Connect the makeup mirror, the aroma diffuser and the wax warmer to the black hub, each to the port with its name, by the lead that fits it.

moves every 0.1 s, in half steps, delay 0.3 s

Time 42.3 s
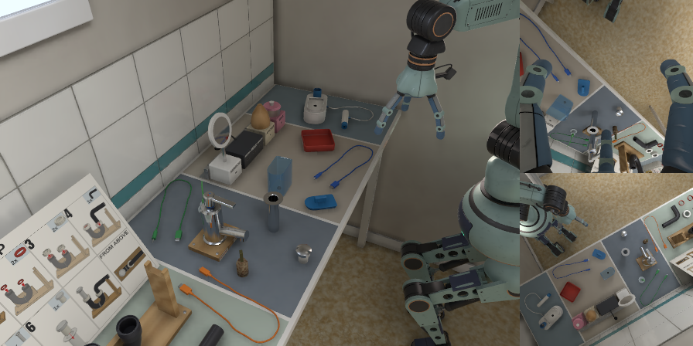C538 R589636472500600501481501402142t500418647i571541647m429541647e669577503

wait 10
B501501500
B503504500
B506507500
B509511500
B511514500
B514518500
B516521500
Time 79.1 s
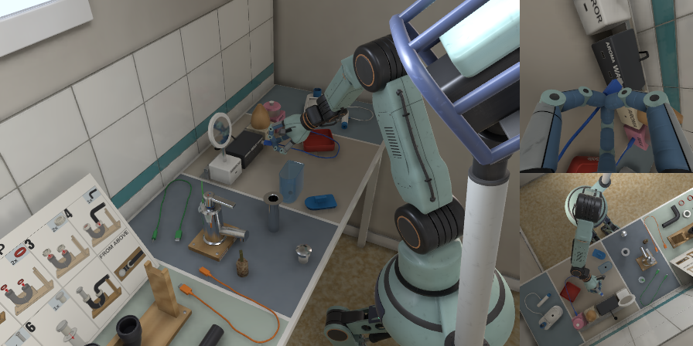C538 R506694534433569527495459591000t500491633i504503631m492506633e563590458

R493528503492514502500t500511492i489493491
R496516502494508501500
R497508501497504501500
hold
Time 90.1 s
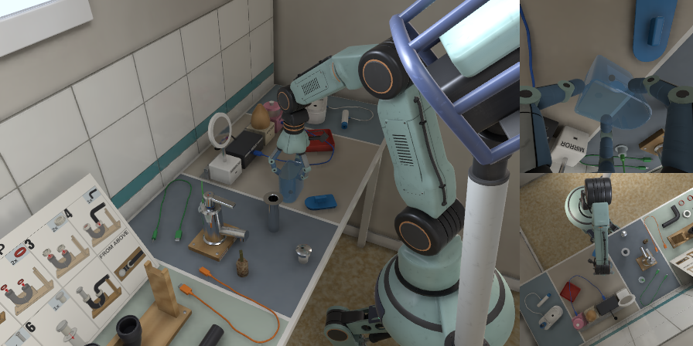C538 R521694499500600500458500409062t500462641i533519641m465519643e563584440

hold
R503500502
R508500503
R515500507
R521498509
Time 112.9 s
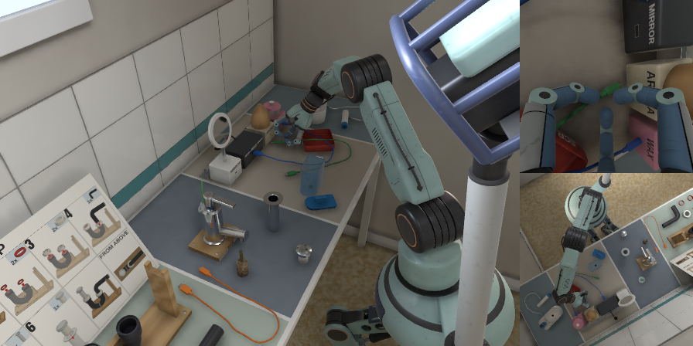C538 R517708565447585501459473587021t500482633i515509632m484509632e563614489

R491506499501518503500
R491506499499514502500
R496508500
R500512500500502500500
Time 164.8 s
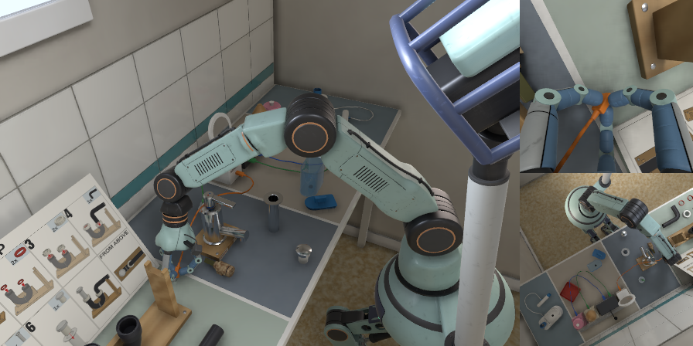C538 R443710417492595470404485478009t500486633i509505631m489507633e523609429

R497500501493514477500
R497500501493518474500
R497498501491520473500
R499498502492520471500
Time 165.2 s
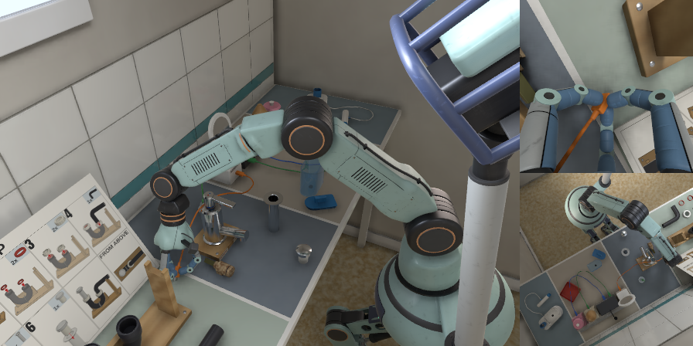C538 R443710417499595467401494486009t500486632i509504630m489507632e520612430

R499498502492518471500t500504497i499500500m503495496
R497500501492518471500
R499502502491518473500m503494496
R499502502491518473500m504494496
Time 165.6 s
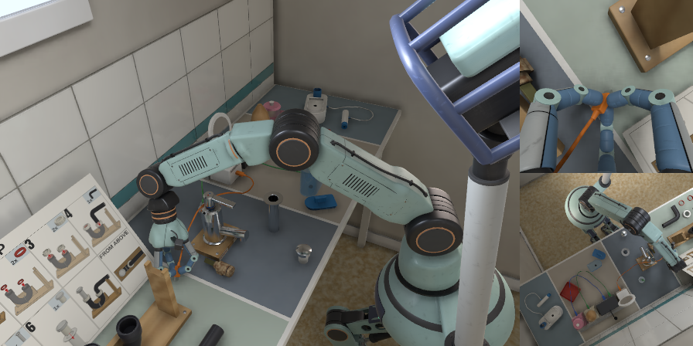C538 R443709417513591461401515500009t500486632i509504630m489507632e514621432

R498502503492518476500i498499500m505493496
R499502502492514478500i499499500m504495497
R500500500496508488500t500501499i499500500m501498499
Rt500499500i501501500m499501500
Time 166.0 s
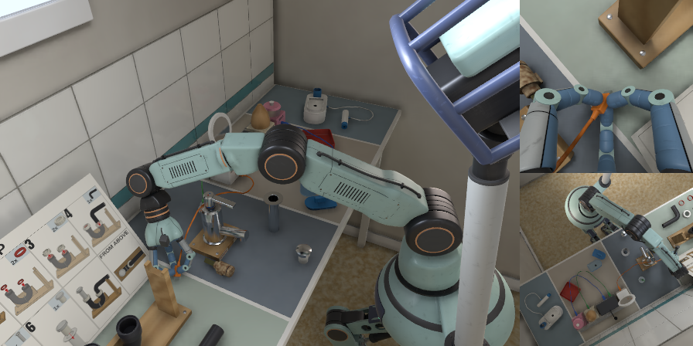C538 R442709418525585453407534513008t500486632i508505631m489507632e509632434

Rt500497500i503502500m497502500
Rt500495500i505503500m495503500
hold
Ri505503501m498501500
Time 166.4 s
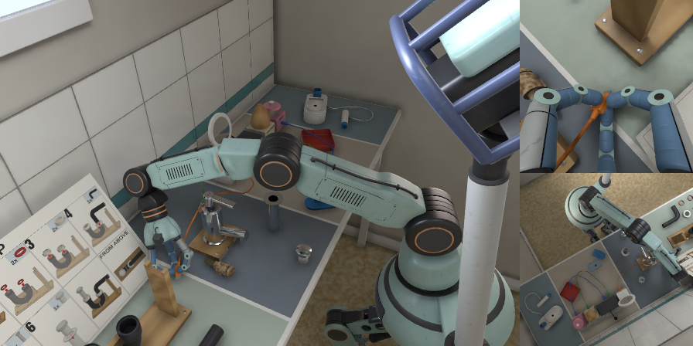C538 R443709418528583451409539515009t500485632i508505631m488507632e508635435

Ri504502501
hold
R498496503i502501501m499500500
R496490507
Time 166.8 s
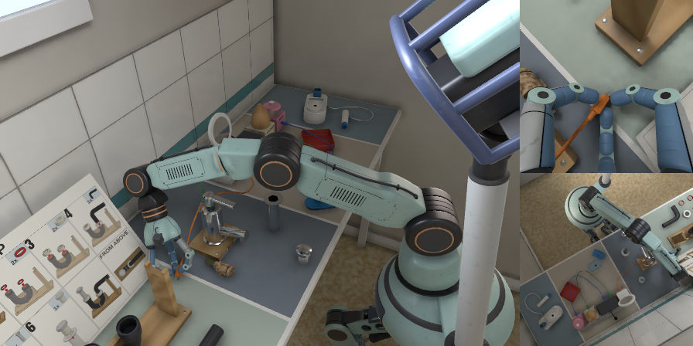C538 R442709418528583451409539515020t500481632i514508631m484509632e508635435

R494484510
R495482511
R500486507506494506500
R502490504510486514500
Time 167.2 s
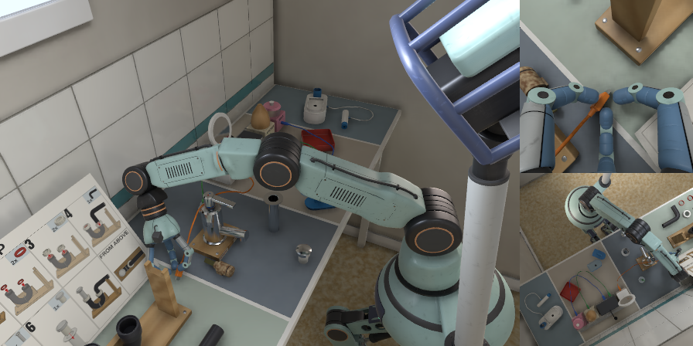C538 R442707419528583451409539515022t500481632i516509632m483509633e508636436

R504490500514480519500
R504490500518478521500
R506490502519478522500
R506492502519480522500
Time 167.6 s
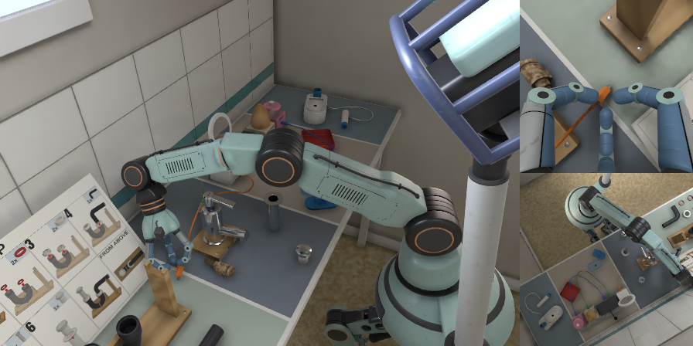C538 R442705420524588459405531509022t500481632i516509632m483509633e510630434

R506494502519478522500
R506494502519478522500
R506496502519478522500
R506498502518478521500
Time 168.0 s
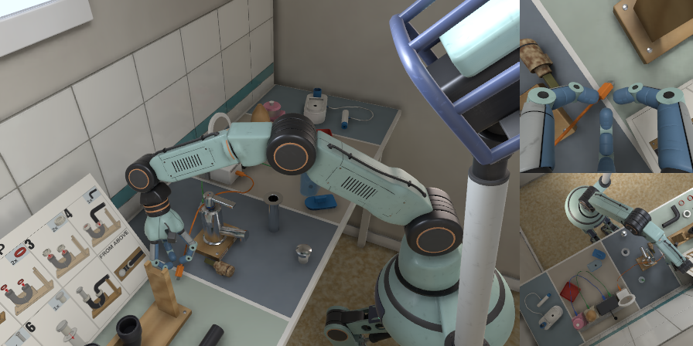C538 R443704421515596475401514496022t500481632i516509632m483509633e516618429

R506498502516480520500
R504498500514484516500
R502500501508490510500
hold
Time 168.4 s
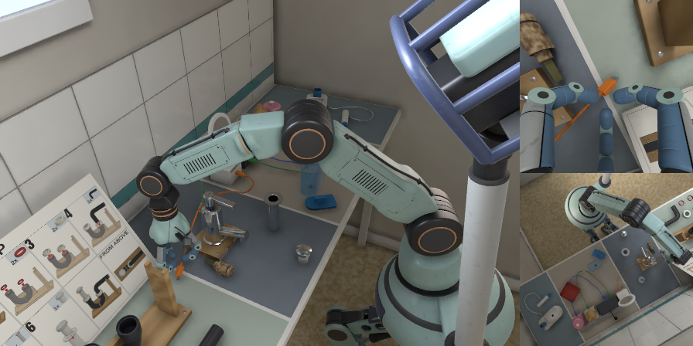C538 R444703422502599489402500481022t500481632i516509632m483509633e523609426

R500500500
hold
R500500500502500501500
R502500501502496504500
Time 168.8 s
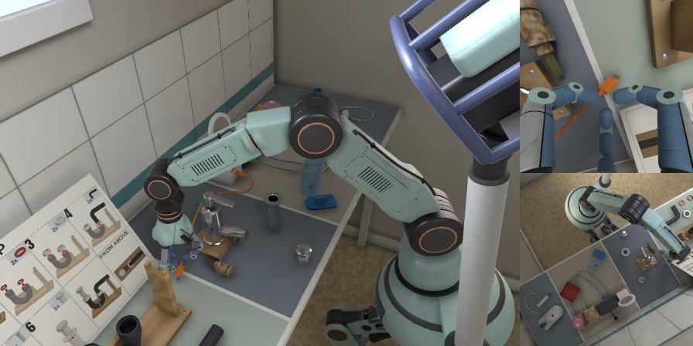C538 R444703422498600493403496476022t500481632i516509632m483509633e525607425

R502502501505490508500
R504502500506480513500
R506502502509470520500
R508502503513464525500
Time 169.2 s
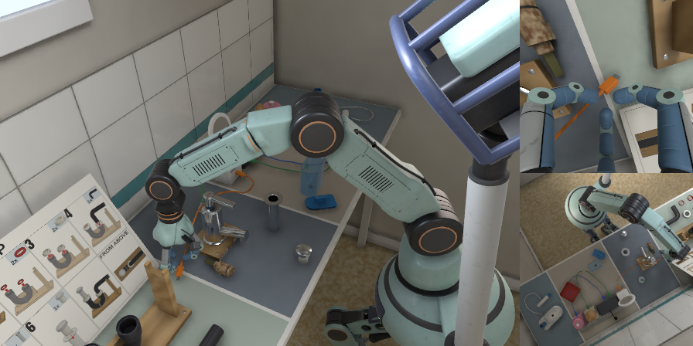C538 R444703422495600494404494472022t500481632i516509632m483509633e526605425

R509502504515458529500
R509502504517454530500
R511502502519454529500
R509500501517460525500
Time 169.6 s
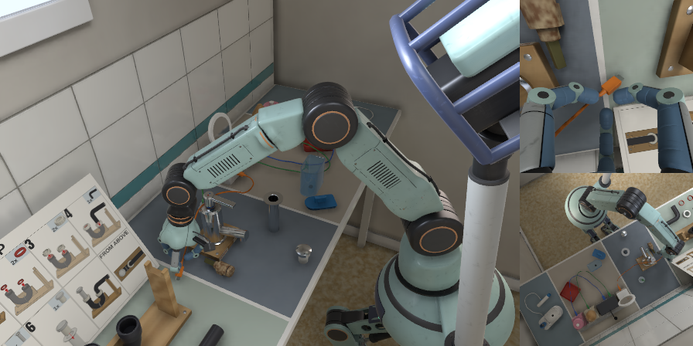C538 R445704423479598499417481447022t500481632i516509632m483509633e533599424

R509500501516466520500
R506502502512476515500
R503500499506484509500
R502500501502494504500
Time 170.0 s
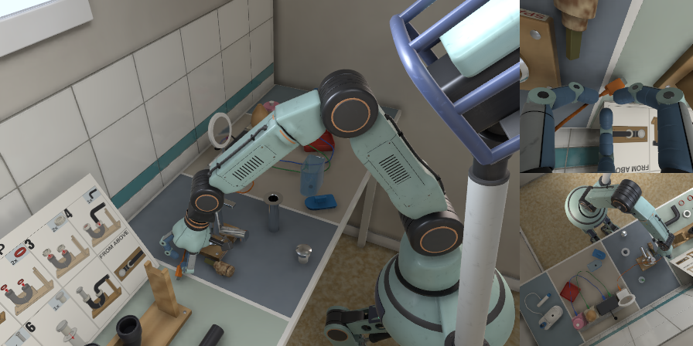C538 R447704423460592502442477422022t500481632i516509632m483509633e540594424

R502500501502498501500
R500500500
hold
R498502499
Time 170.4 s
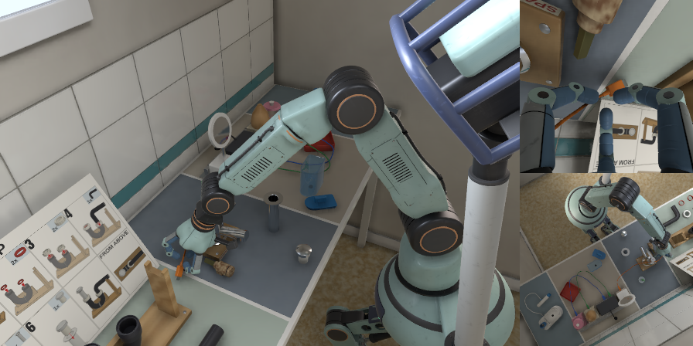C538 R448704423456590502449477417022t500481632i516509632m483509633e541593424

R497508498498496499500
R492512497498492499500
R489516498
R491516499
R494514498
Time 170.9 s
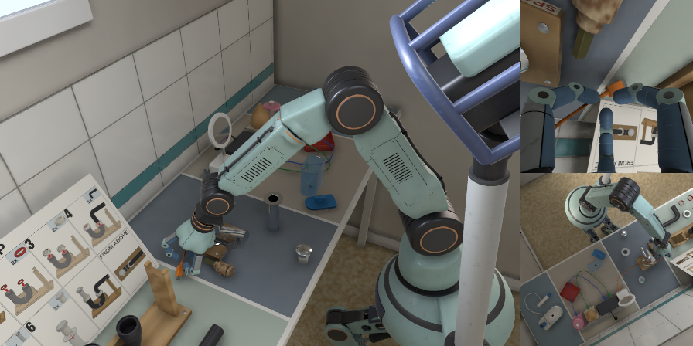C538 R447705423457590500451477416022t500481632i516509632m483509633e540594424

R496510500
R497506501
hold
hold
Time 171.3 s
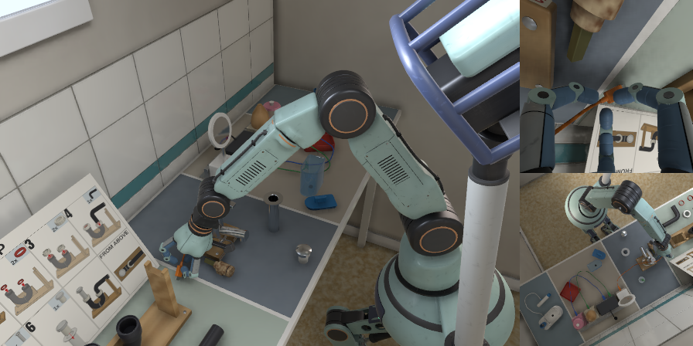C538 R445708422457590499452477415022t500481632i516509632m483509633e537595424

R500500500t500505500i496498500m504498500
hold
Rt500505500i496498500m504498500
Rt500504500i496498500m504498500
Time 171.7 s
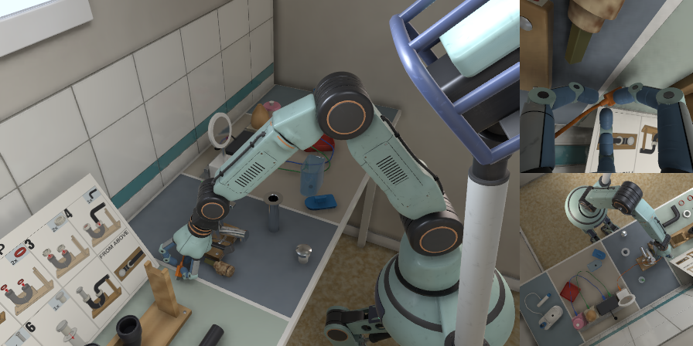C538 R445709422457590499452477415021t500482632i515509632m484509633e537596424

Rt500504500i500500501m501500500
Rt500504500m500500499
Rt500501499i498499499m504498498
Rt500503497i494496496m508495495
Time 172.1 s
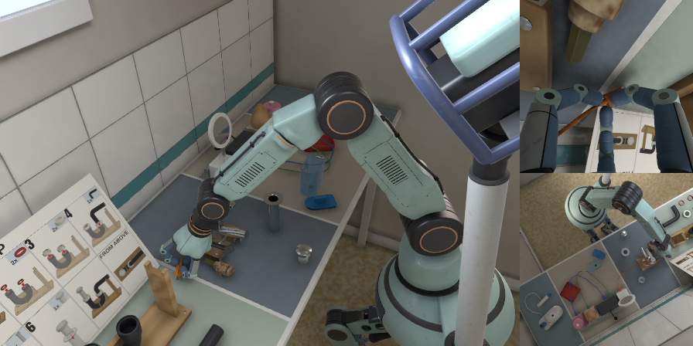C538 R445708422457590499452476415013t500487633i512507633m486508634e537596424

Rt500505496i490494494m511493493
Rt500506496i490494494m512493492
hold
Rm513494491
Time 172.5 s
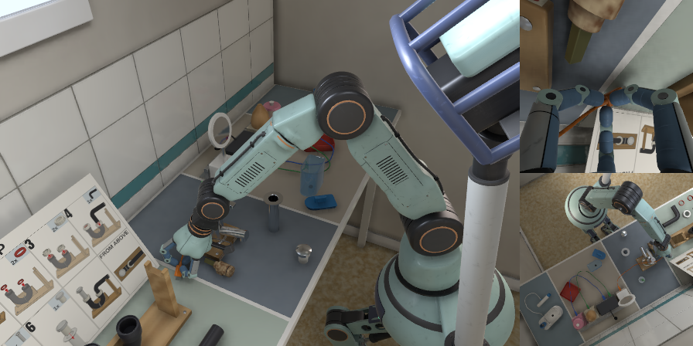C538 R445708422457590499452476415010t500488632i510505631m486507634e537596424

R500500500t500505497
R500494500t500503499i499499501m506497497
R500486500t500504498
R500480500i498499500
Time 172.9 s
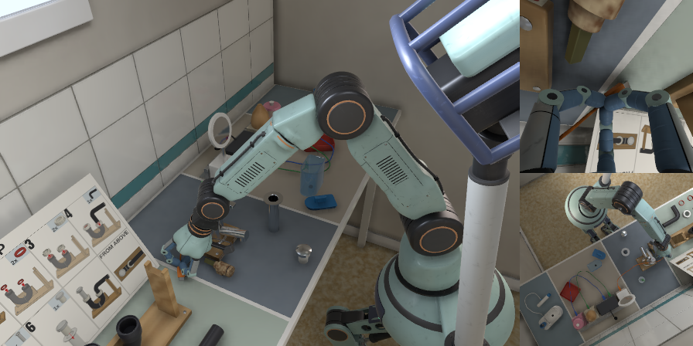C538 R445708423457590499452476415002t500490631i505503628m491505631e537595424

R500478500
R500486500t500505497i497499499m506496496
hold
hold
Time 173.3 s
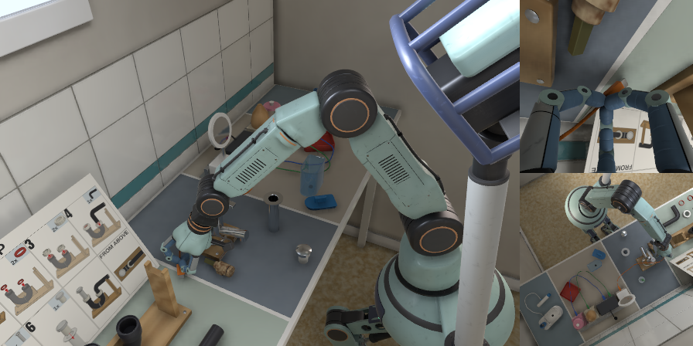C538 R445705423457590499452477415002t500490632i505503629m491505632e539594424

Rt500505497i496498498m507496495
R500498500
R499494502497506498500t500506496m508495494
R497486505492512495500i496497498
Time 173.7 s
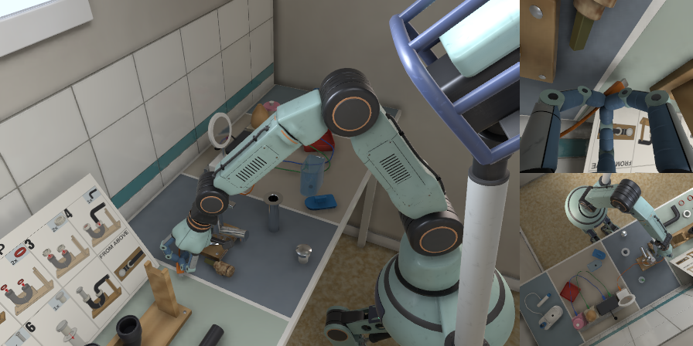C538 R445704423457590500452477415001t500490632i505503629m491505633e540594424

R495476508483522489500
R494466510476532485500i495497497
R494456513470538481500m509495494
R492448512463540476500
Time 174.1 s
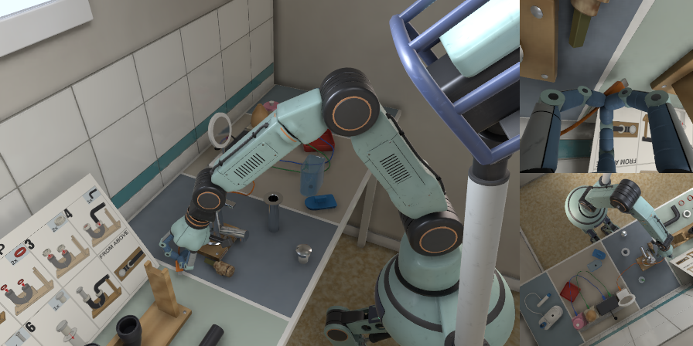C538 R445701423461592497443473422001t500490633i505503630m491505633e540594425

R492444512460538474500t500507495i494497496m509494493
R491444513457538475500
R491444513456534476500
R492440516456530479500
